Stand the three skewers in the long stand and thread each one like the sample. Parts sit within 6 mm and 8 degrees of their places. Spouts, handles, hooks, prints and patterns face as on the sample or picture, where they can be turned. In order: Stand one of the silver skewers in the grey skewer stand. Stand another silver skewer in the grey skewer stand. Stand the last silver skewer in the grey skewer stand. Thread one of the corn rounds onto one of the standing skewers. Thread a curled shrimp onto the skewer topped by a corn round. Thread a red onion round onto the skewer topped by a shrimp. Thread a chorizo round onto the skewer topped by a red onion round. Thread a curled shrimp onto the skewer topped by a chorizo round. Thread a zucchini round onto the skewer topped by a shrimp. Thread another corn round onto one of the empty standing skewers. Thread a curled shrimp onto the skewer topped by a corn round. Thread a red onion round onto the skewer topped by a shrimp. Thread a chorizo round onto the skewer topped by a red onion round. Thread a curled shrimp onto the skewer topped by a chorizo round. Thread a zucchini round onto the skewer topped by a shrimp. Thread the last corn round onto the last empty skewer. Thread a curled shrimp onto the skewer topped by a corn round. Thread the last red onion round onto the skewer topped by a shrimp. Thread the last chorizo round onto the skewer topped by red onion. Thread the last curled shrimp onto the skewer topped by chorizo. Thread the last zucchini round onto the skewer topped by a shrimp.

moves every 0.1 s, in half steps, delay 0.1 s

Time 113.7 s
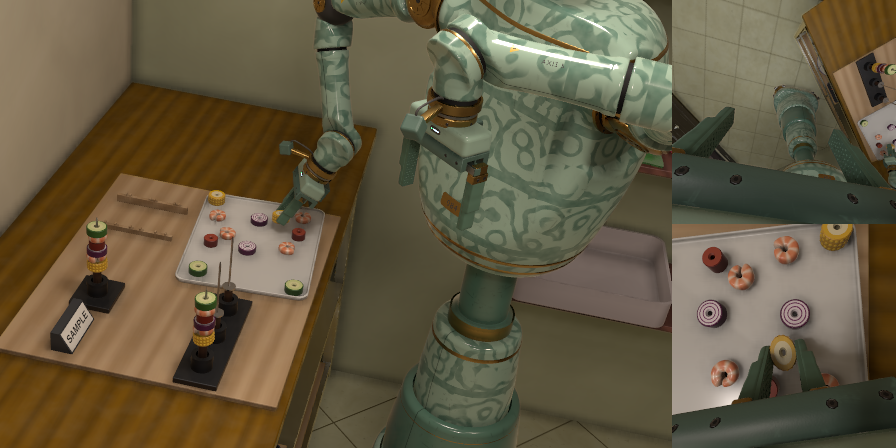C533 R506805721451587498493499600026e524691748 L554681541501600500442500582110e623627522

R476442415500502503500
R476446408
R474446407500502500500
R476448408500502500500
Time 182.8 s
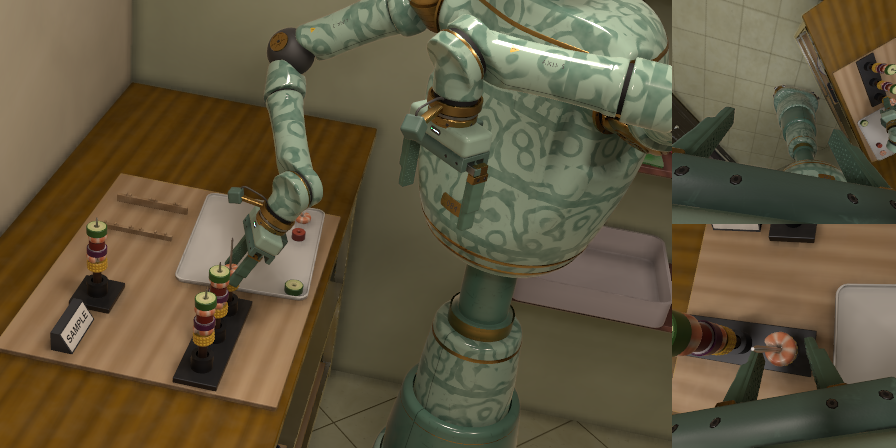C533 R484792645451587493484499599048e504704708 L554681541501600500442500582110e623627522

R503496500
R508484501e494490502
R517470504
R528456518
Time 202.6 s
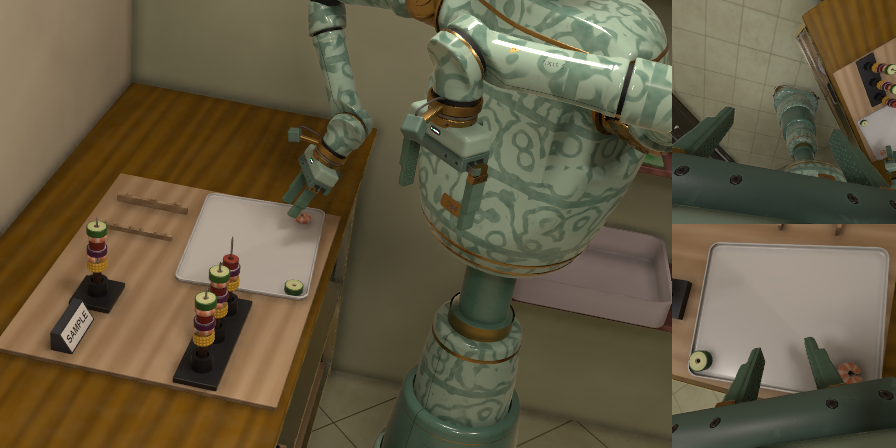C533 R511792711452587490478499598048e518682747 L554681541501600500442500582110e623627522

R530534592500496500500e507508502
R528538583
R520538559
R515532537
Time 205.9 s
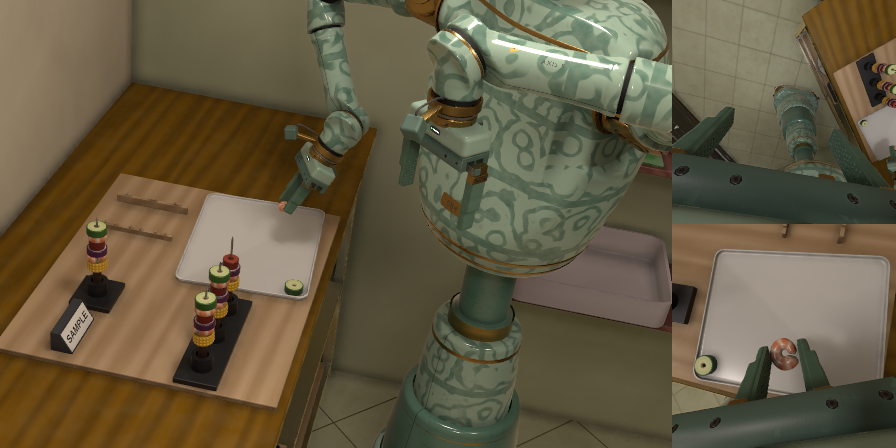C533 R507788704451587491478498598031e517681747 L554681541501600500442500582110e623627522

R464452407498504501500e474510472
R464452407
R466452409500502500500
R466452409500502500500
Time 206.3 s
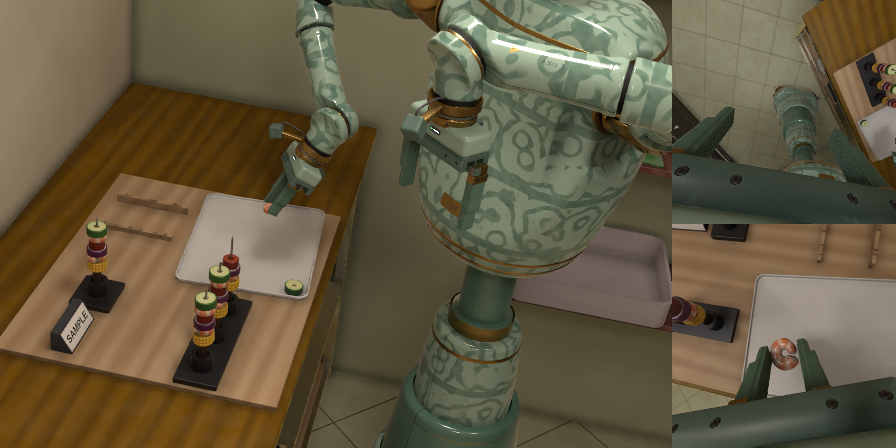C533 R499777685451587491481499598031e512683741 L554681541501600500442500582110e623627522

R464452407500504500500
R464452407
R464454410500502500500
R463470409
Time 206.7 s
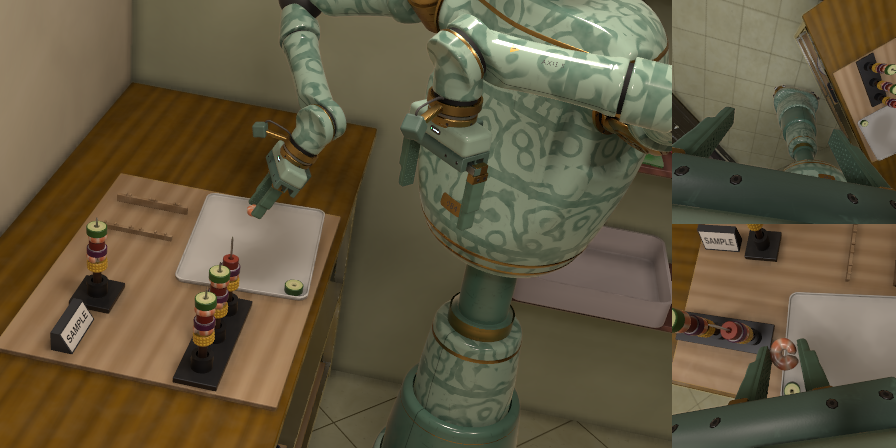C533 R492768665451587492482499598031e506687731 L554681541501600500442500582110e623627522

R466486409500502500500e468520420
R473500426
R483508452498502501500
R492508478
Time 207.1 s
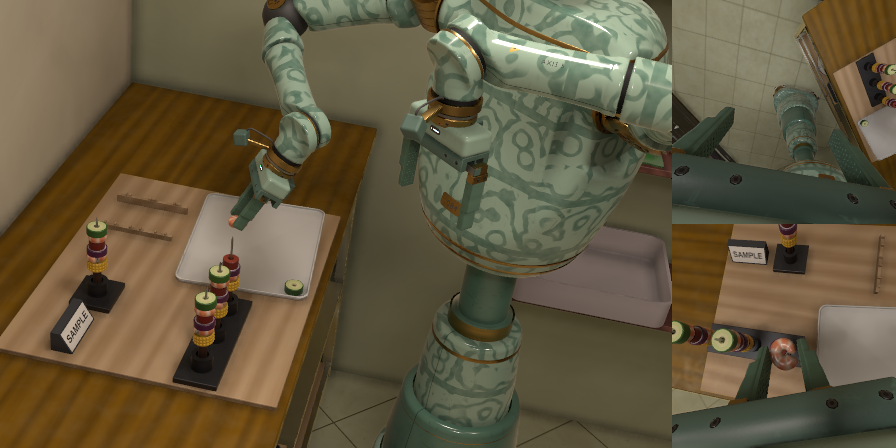C533 R485764647451587493484498599031e499690716 L554681541501600500442500582110e623627522

hold
hold
hold
R500510500
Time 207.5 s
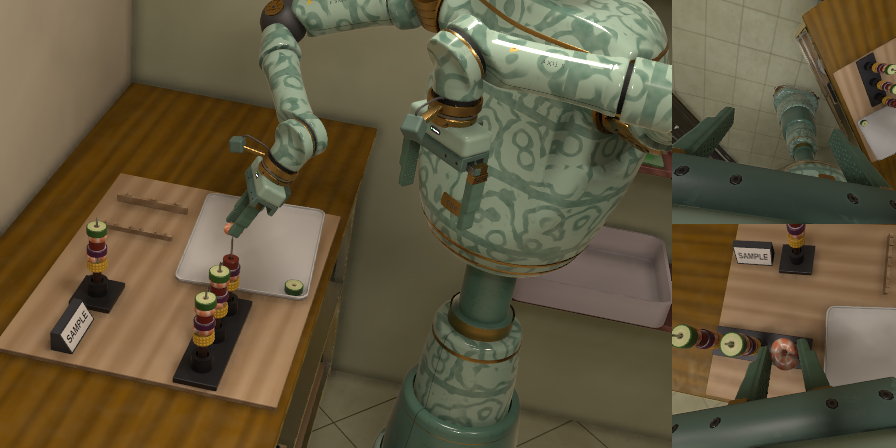C533 R483765644451587493484499599031e499692714 L554681541501600500442500582110e623627522

R503520500
R503526500
R503530500
R501540502
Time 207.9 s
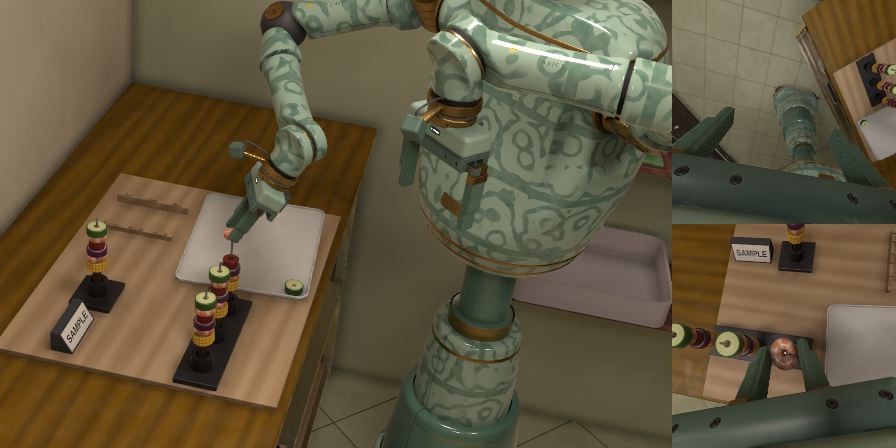C533 R483768644451587493484499599031e499693713 L554681541501600500442500582110e623627522

R501550502
R501550502500500497504
R501546502
R500528503
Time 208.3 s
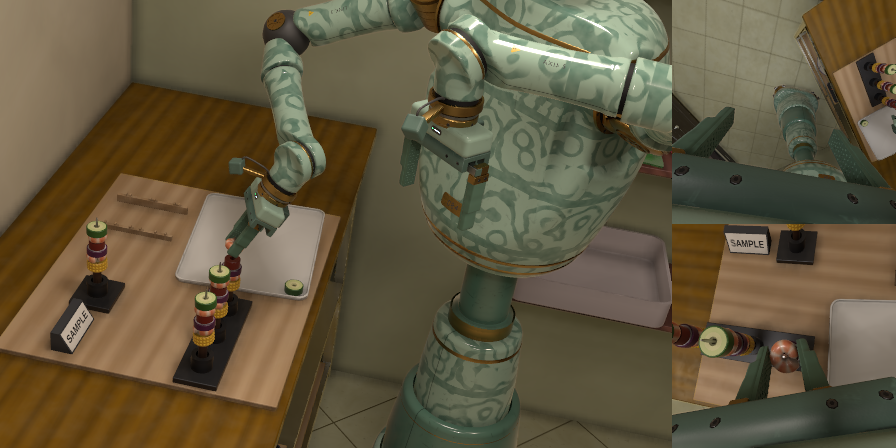C533 R484777644451587493484499599030e501697711 L554681541501600500442500582110e623627522

hold
hold
hold
hold
hold
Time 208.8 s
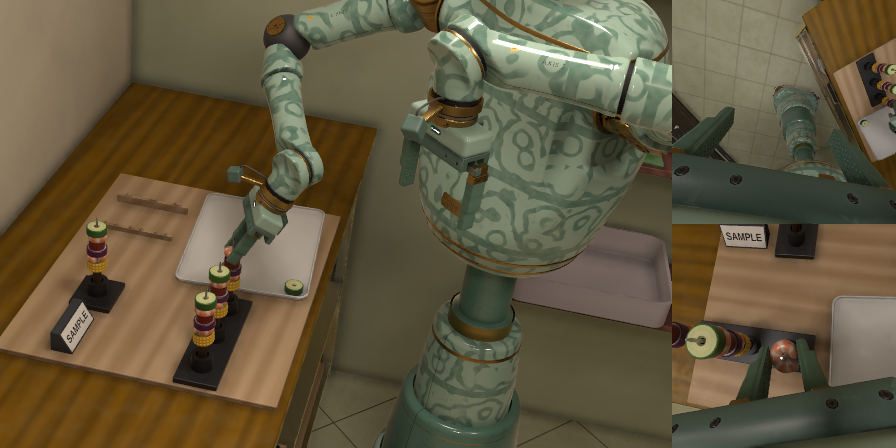C533 R483780644451587493484499599030e501699710 L554681541501600500442500582110e623627522

R500506500502500490500
R500508500503500479500
R500510500504500473500
R499510498504502473500
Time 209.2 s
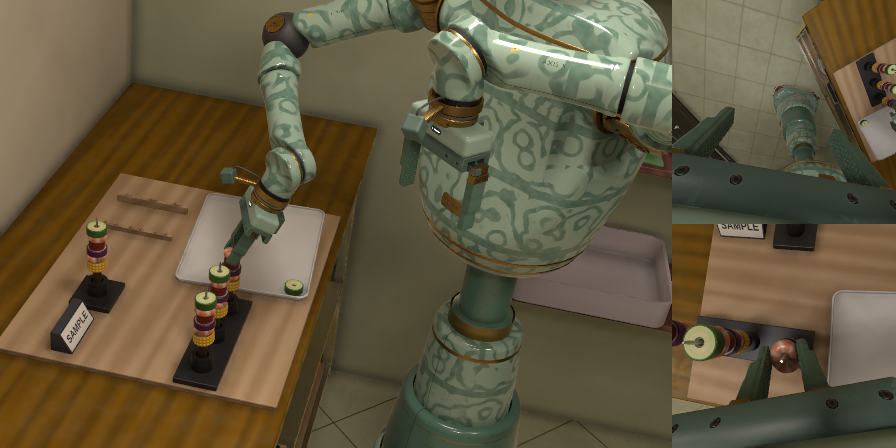C533 R483781644459591494484499599030e500697710 L554681541501600500442500582110e623627522

hold
R500506500502500493500
hold
hold
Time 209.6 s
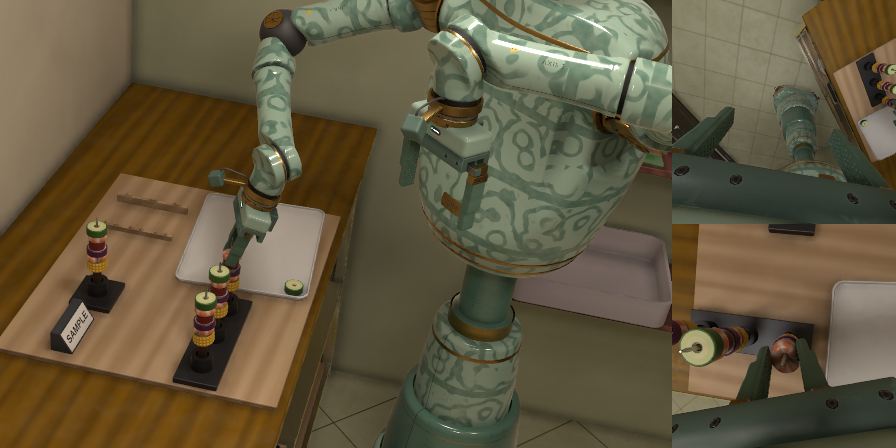C533 R483781644468595496485499599030e499696709 L554681541501600500442500582110e623627522

hold
R501502502499500498518
hold
hold
R500498500
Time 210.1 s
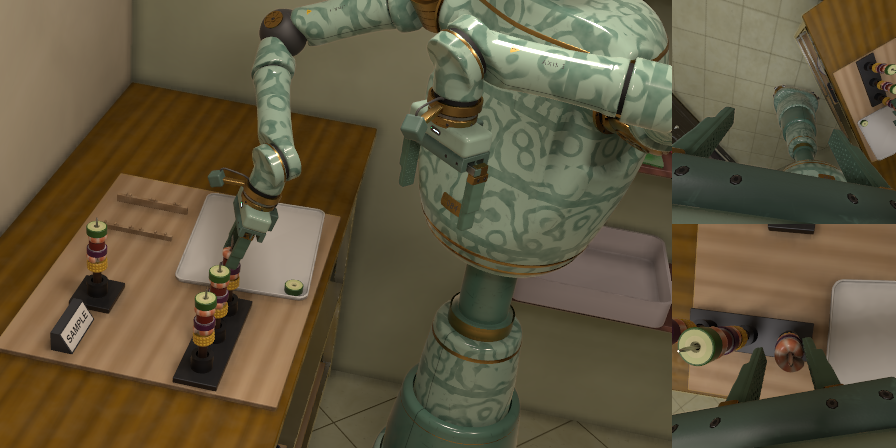C533 R483782644469595496484499599048e499696709 L554681541501600500442500582110e623627522

R500494500
R504484502
R511472504
R525458508500500503500
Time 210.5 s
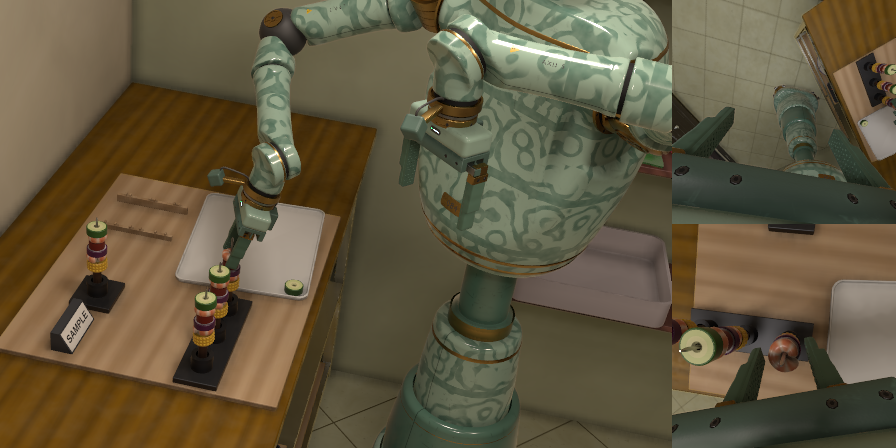C533 R484780644469595496485500599048e499695710 L554681541501600500442500582110e623627522

R538456518500498503500
R550492532499496506500
R557536544499496508496
R559560549499496511500
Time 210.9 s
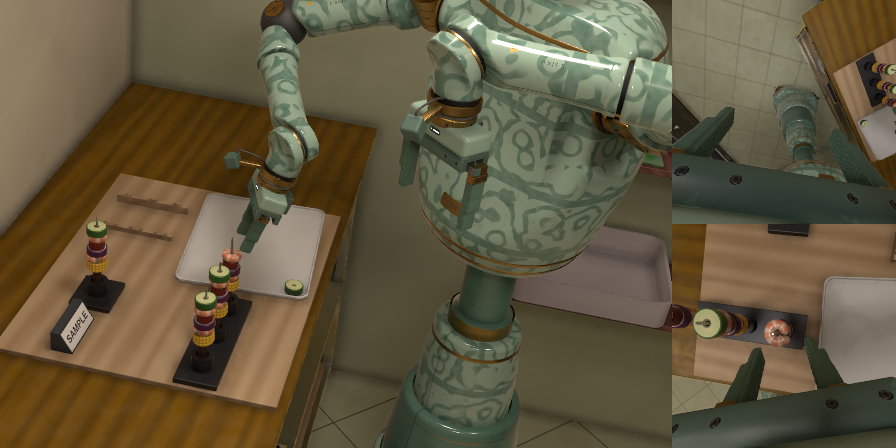C533 R491774647466594495483499599048e500693715 L554681541501600500442500582110e623627522

R558562551497496513500
R559562549496494511500e527532519
R558564548498494510500e527532514
R556564545498494510500e530538508
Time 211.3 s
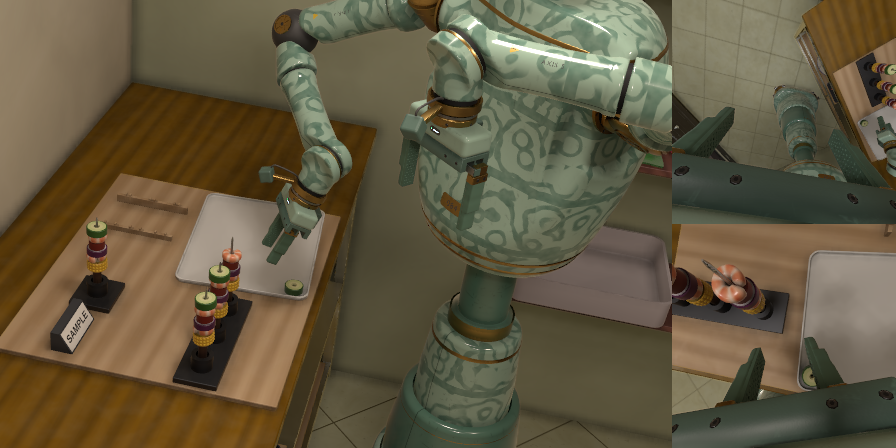C533 R503787658459591492480499598045e505700720 L554681541501600500442500582110e623627522

R549562540498496510500e531538506
R536550530499496508500
R523534518499498506500
R509516508
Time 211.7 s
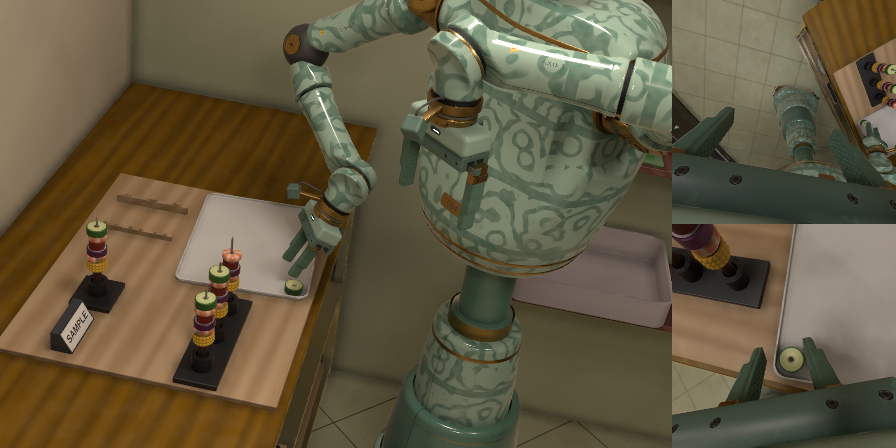C533 R513800666453588490476499597044e511707721 L554681541501600500442500582110e623627522

R504506502
R500500500
hold
hold
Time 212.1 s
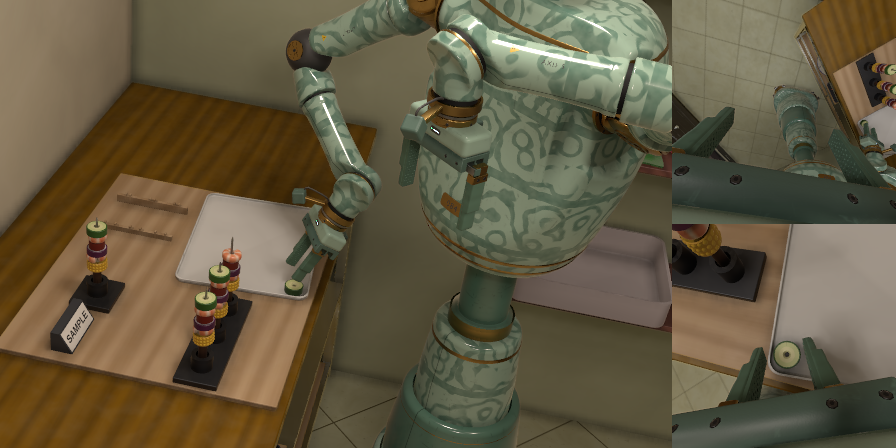C533 R514802667452587489476499597044e513709721 L554681541501600500442500582110e623627522

hold
R500508500
R500518500
R502530499498498501500
R500536500
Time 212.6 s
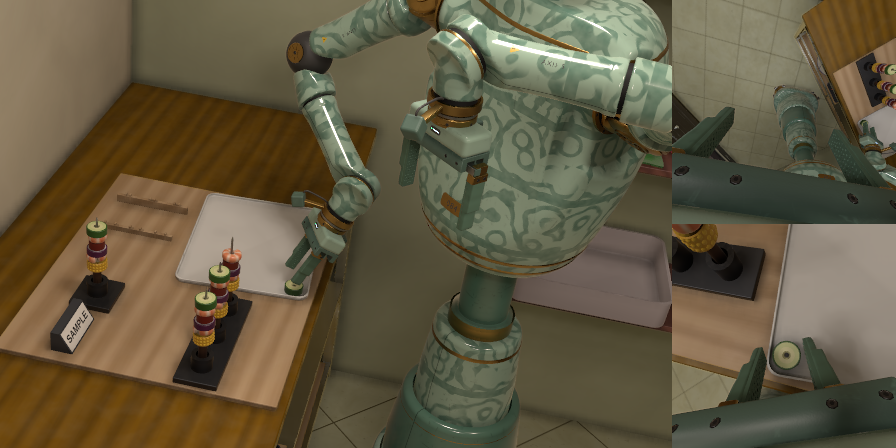C533 R514805667452587489476499597044e513710720 L554681541501600500442500582110e623627522

R500532500
R500522500500500500493
R500510500
R502504499500500500493
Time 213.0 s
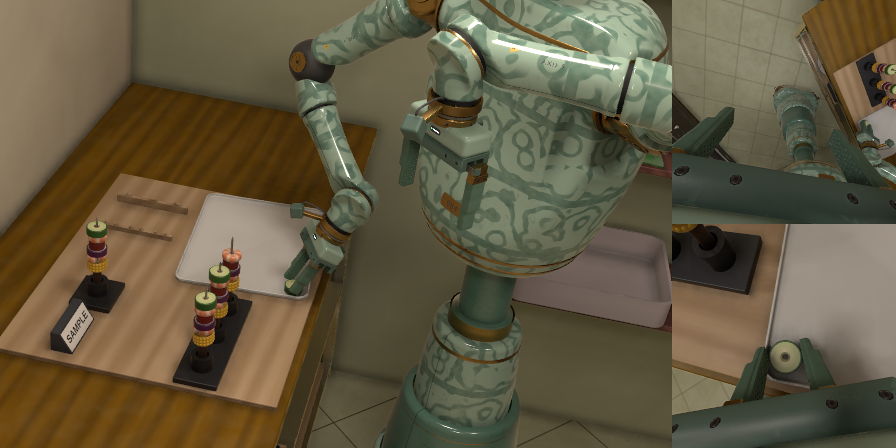C533 R514811667452587489475499597037e515713718 L554681541501600500442500582110e623627522

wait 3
R500502500499500498493
R500502500499500498504
hold
R500502500500500500500
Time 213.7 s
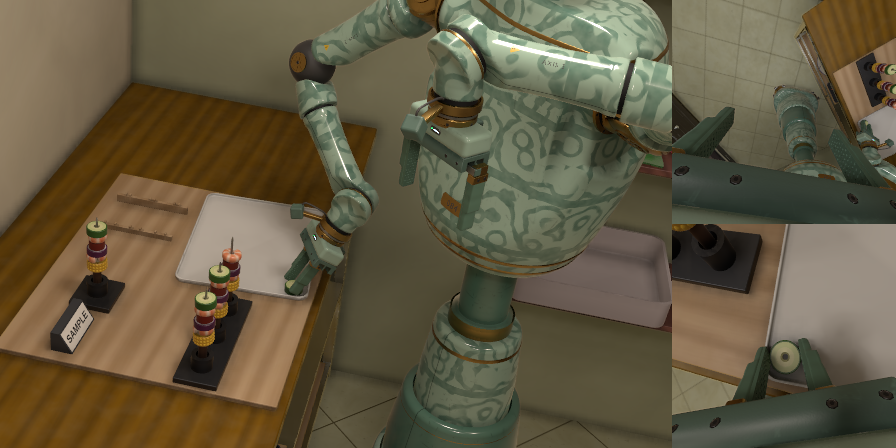C533 R514811667452587488476499597034e515713717 L554681541501600500442500582110e623627522

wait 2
R500482500
R499460498
R487434490
R472416482500502500500e473458515
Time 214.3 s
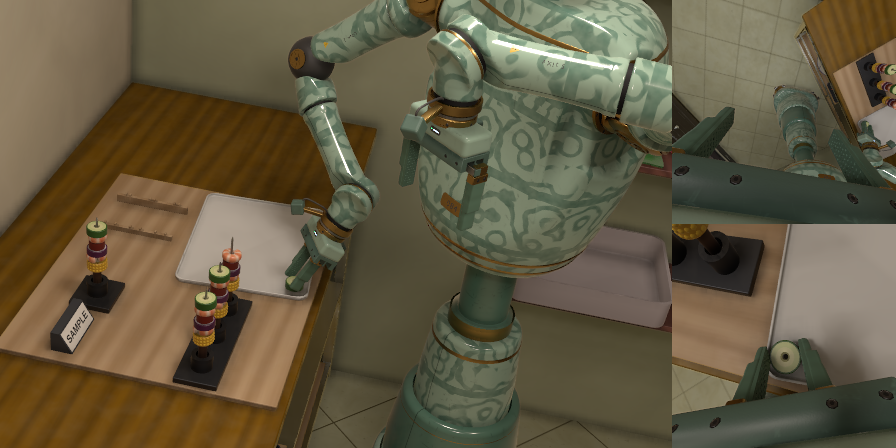C533 R514807667452587488475499597034e514711719 L554681541501600500442500582110e623627522

R459406472500504500500
R452406464500506500500
R448406463
R447406461500504500500
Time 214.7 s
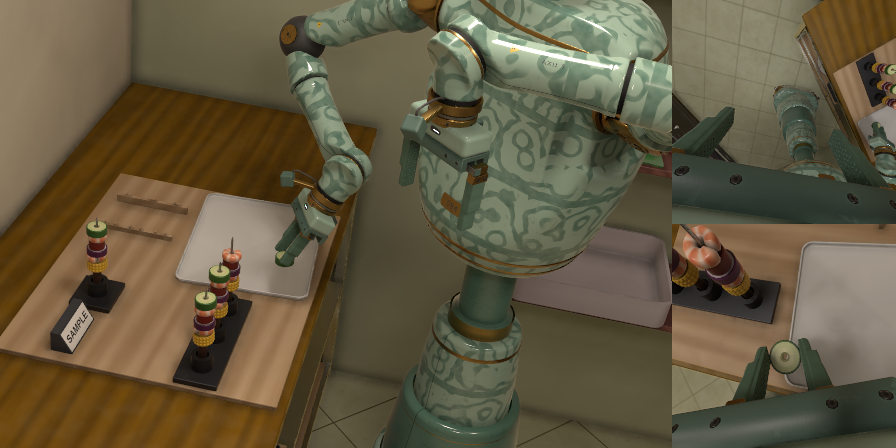C533 R506788661452587489478500598034e508702722 L554681541501600500442500582110e623627522

R447406461500506500500
R447410461501506502500
R439428455501504502500
R432450450500504500500
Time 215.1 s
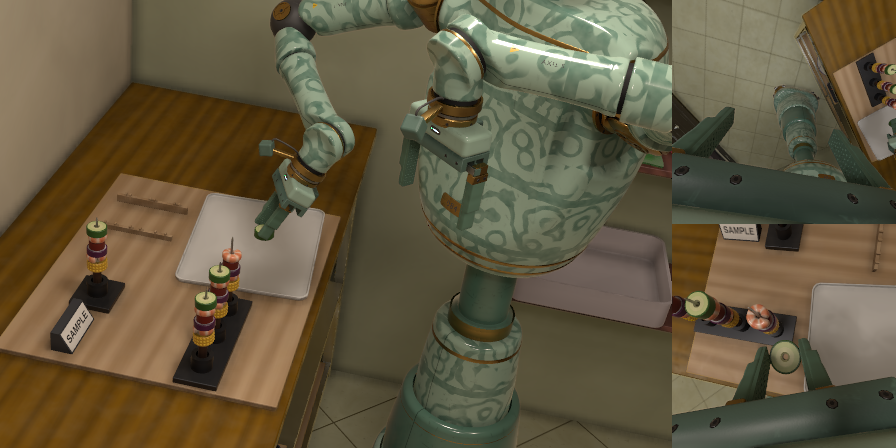C533 R495769653451587491481500598034e503694721 L554681541501600500442500582110e623627522

R441480458500504500500e479488465
R459502469
R479506484
hold
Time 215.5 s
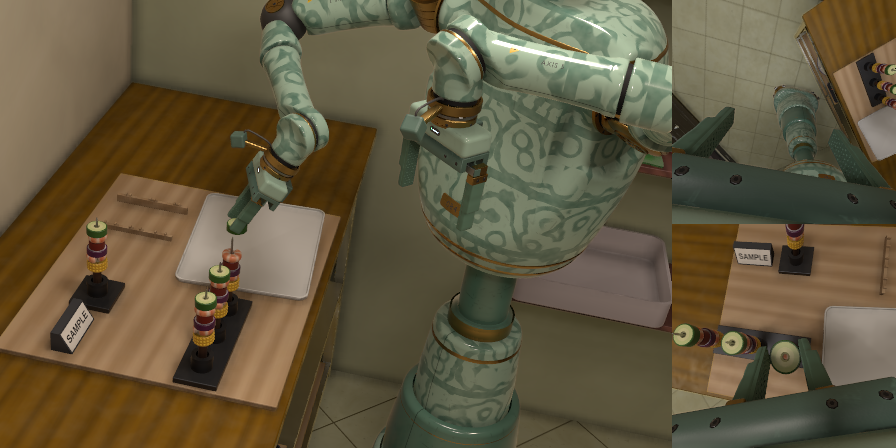C533 R483763644451587493484499599034e499691715 L554681541501600500442500582110e623627522

hold
hold
R501510502500502500500
R501520502
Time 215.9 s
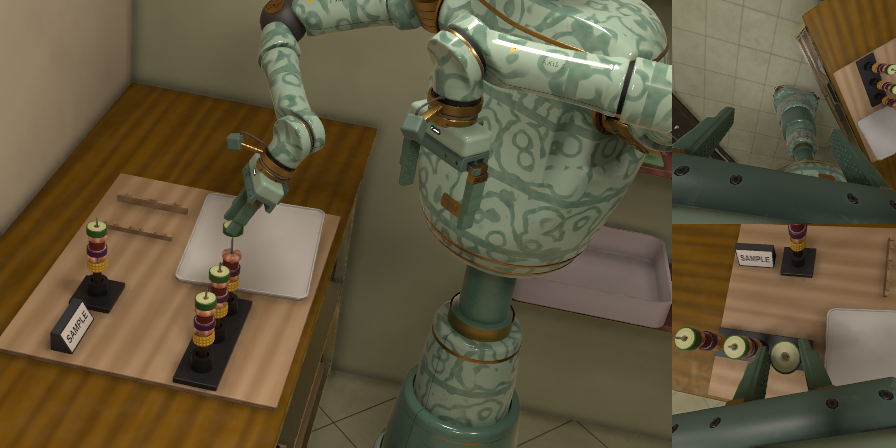C533 R482763644451587492484499599034e499691714 L554681541501600500442500582110e623627522

R501526502
R501528502
R501532502
R501538502
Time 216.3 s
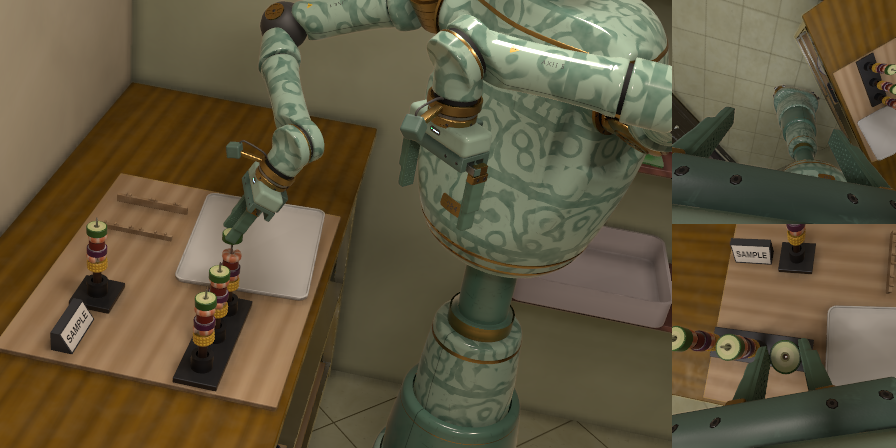C533 R482768644451587493485499599034e499694713 L554681541501600500442500582110e623627522

R501538502
R501534502
R501522502
hold
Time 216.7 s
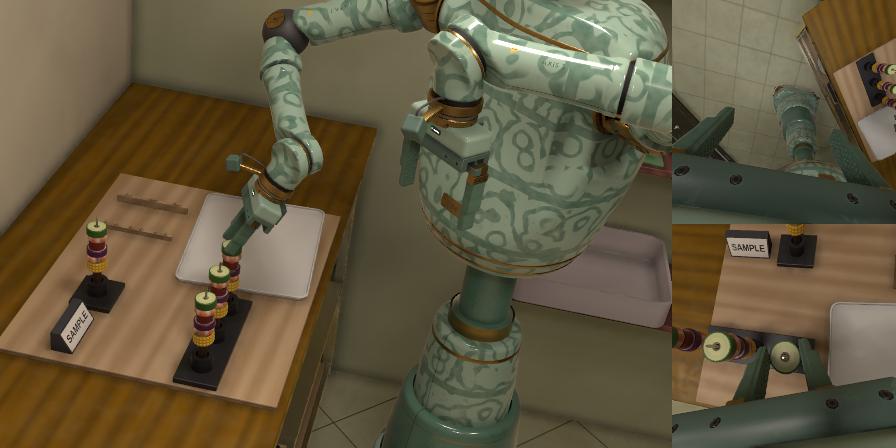C533 R482775644451587493485499599034e500697712 L554681541501600500442500582110e623627522

R501506502500500500504
hold
hold
hold
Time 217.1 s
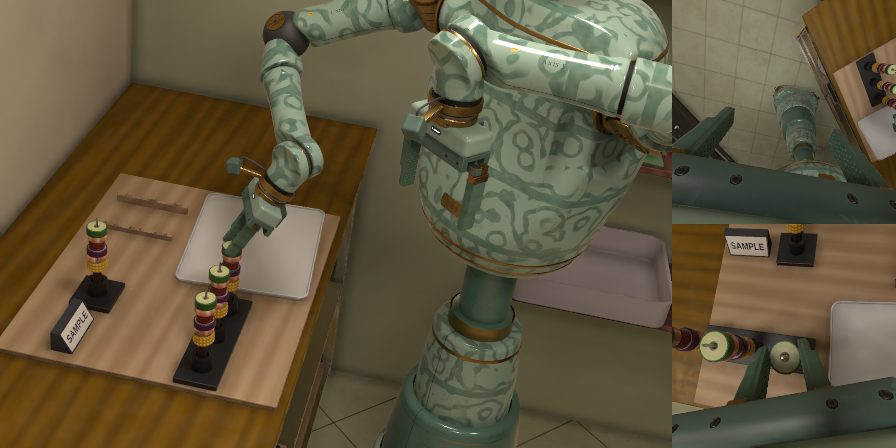C533 R482776644450586493485499599033e501697712 L554681541501600500442500582110e623627522

R500506500500500497504
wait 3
R501502502
R501502502500500500516
hold
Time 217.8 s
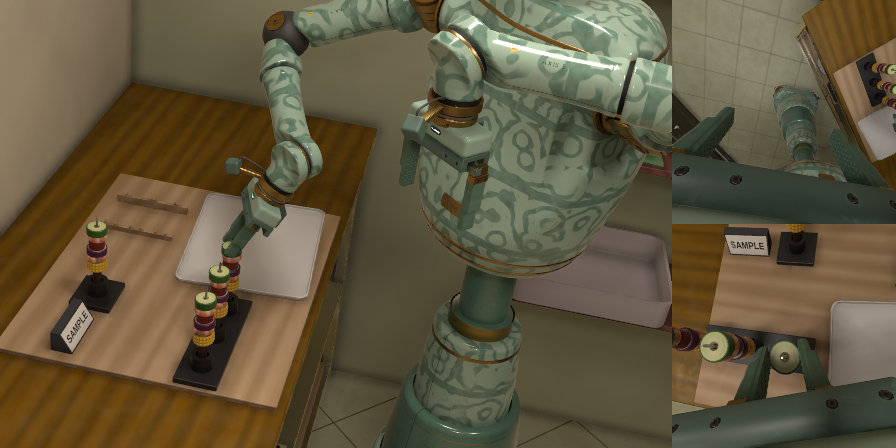C533 R482776644451587493485499599032e500697711 L554681541501600500442500582110e623627522

R501500502
hold
R501496502
R506488501
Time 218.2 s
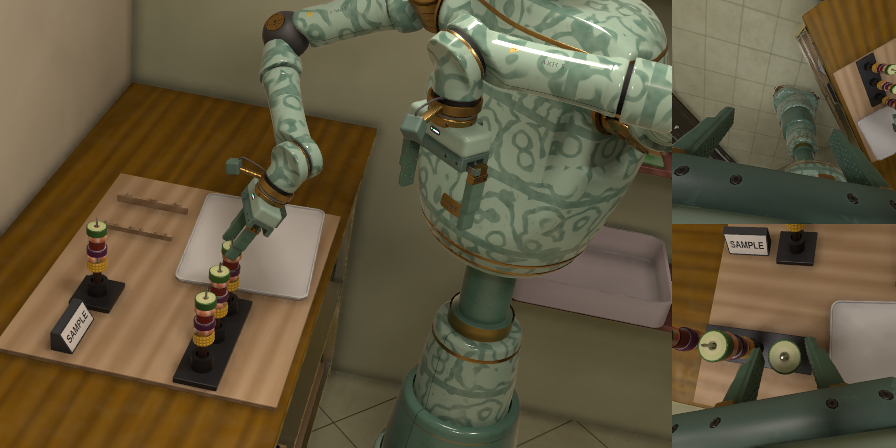C533 R483776644451587493485499599048e501697712 L554681541501600500442500582110e623627522

R513476503
R524458504
R535442505500500500540
R541432502500500500540
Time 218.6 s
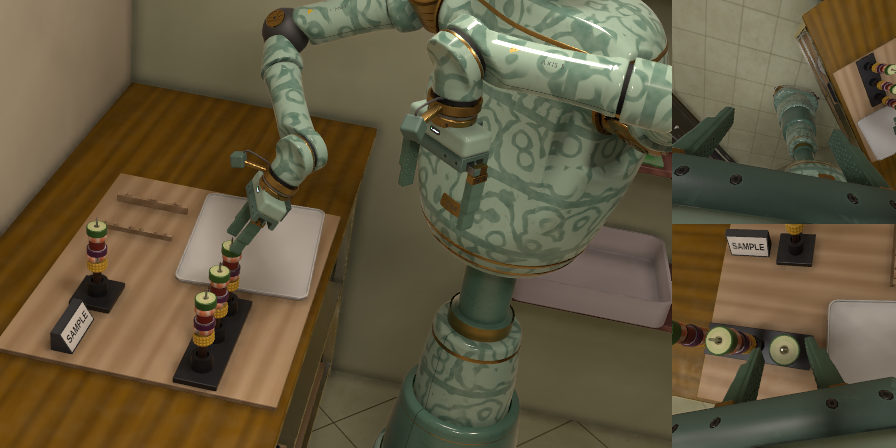C533 R485771644451587493485499599048e500696713 L554681541501600500442500582110e623627522

R546430498500500500540
R549432493500500500529
R548436492
R535450492
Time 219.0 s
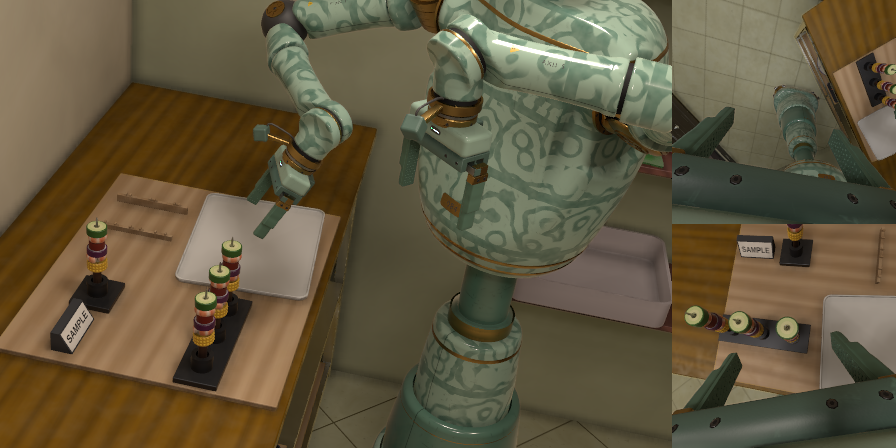C533 R495757644451587492484500599110e499693714 L554681541501600500442500582110e623627522

R525468495
R512484498
hold
hold
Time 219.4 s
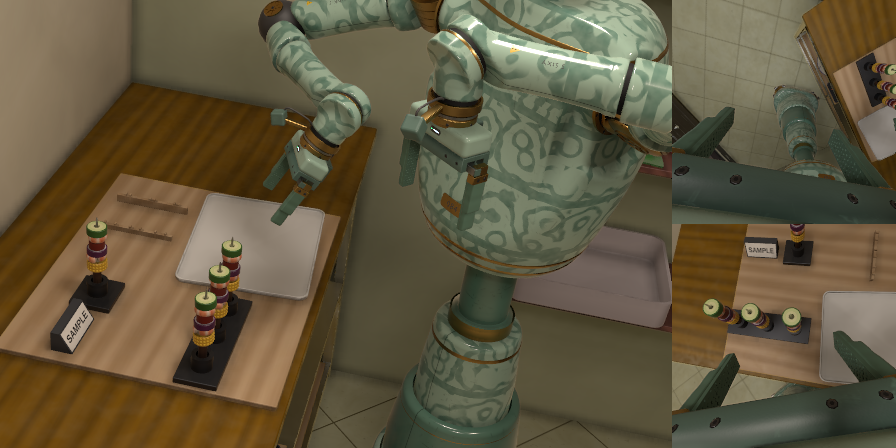C533 R500749643451587492484500599110e498692712 L554681541501600500442500582110e623627522

R500500500
hold
hold
hold
